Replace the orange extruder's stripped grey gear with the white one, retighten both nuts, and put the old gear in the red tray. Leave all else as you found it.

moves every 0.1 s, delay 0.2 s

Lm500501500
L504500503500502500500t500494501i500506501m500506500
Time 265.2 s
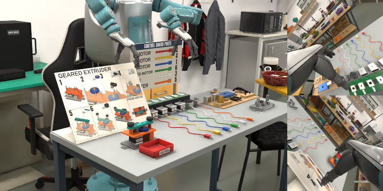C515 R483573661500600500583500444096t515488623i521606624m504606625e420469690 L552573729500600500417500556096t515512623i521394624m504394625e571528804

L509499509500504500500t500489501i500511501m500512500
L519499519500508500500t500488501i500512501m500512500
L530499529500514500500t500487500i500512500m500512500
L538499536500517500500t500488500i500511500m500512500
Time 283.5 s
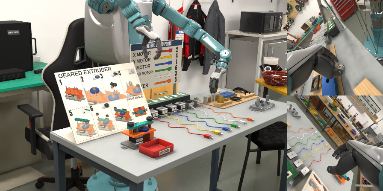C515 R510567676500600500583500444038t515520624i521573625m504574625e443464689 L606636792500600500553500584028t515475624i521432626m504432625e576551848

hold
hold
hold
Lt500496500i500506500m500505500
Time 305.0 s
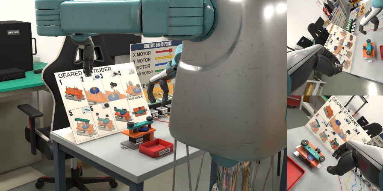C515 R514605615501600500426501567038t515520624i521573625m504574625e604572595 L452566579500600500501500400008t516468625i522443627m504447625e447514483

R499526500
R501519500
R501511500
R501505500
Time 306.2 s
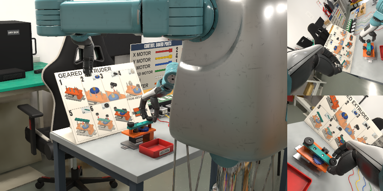C515 R508620614500600500430500571038t515520624i521573625m504574625e598576589 L452566579500600500501500400008t515468625i522444626m504447625e447514483

R506498490
R501498485
R494499481m500499500 Lm500502499
R494500479
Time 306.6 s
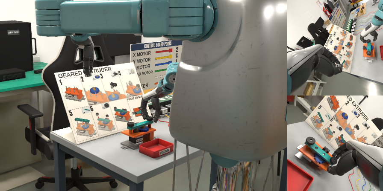C515 R510620613500600500430500571039t515520624i521574625m504574625e600577588 L452566579500600500501500400008t516468625i522444626m504447625e447514483

R501500480i500499500m501492499
R511501488m500490498
R518501497m500489498e516500502
R522501508m499490498e520497507
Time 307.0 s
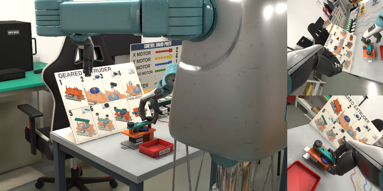C515 R508619606500600500430500571042t515520624i521574625m504580626e599578585 L452566579500600500501500400008t516468625i522444626m504447624e447514483

R524501517e521495509
R521502523
R513502525m499503501
R503502523i499506501m500505501
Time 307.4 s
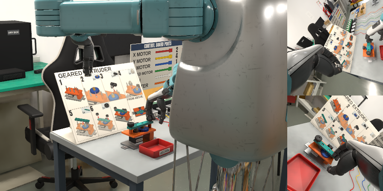C515 R515619606499600500429499571034t515520624i521572625m505566623e606577587 L452565579500600500501500400008t516468625i522444626m504447624e447514483

R494501516i500508501m500505501
R485500505i500507501m500504501
R480500496
R478499487i501503500m500501500
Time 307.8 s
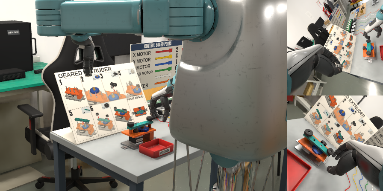C515 R518619615500600500430500571036t515520624i521572625m504571625e608576590 L452566579500600500501500400008t516468625i522444626m504447624e447514483

R479500480
R486500478i502496499
R494500477i500496499
R504501482i500497500m501492499
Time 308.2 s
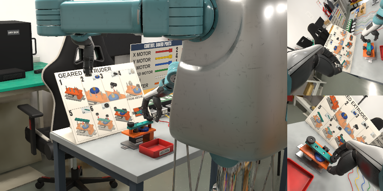C515 R510619612500600500430500572042t515520624i521578626m503576626e600577588 L452566579500600500501500400008t516468625i522444626m504447624e447514483

R512501489m501491498
R519501499m500490498
R524502508m499490498
R525502519m499493499
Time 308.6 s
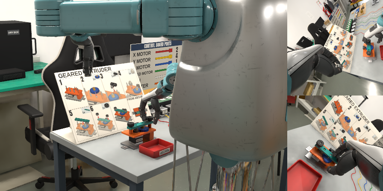C515 R509619604499600500430500571041t515520624i521574625m505578626e600578585 L452566579500600500501500400008t516468625i522444626m504447624e447514483

R522503525m499501501e518493512
R512503525m499504501e510493512
R502502523i499507501m499505501e501494510
R491501514i499508501m499505501
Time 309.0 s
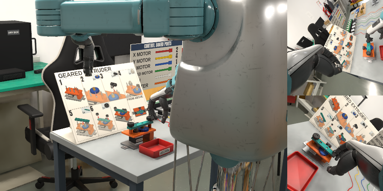C515 R518619609499600500429500571032t515520624i522567624m505567624e608577587 L452565579500600500501500400008t516468625i522444626m504447624e447514483

R484500504i500507501
R480500494
R478500485
R481500479
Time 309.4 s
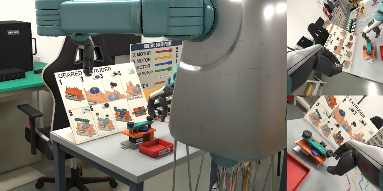C515 R516619615500600500430500572038t515520624i520573625m504573625e606575590 L452566579500600500501500400008t516468625i522444626m504447624e447514483

R488500478i501496500
R496500478i500497500m501495499
R505501482i500497500m502492499
R514501491m501490498
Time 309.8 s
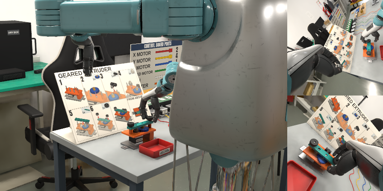C515 R508619609500600500430500572043t515520624i521576626m503580626e599577587 L452566579500600500501500400008t516468625i522444626m504447624e447514483

R521501500m500490498
R524501511m499491498
R525501521
R520503525m499502501
